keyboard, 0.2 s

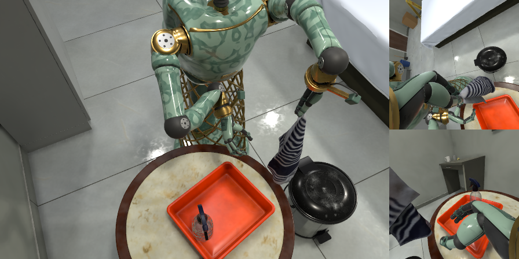R 132 910 540, 75 59 -29, -45 14 -88, 42, tips 12 12 105, 18 67 106, 4 67 106. L 247 680 501, -35 89 -29, -37 -41 -83, 0, tips 14 -34 105, 17 -43 106, 4 -38 106. Camera 1607, -3 83 55, 100 4 0

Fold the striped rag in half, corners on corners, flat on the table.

R> d4 f2 w1 e1 L> q8
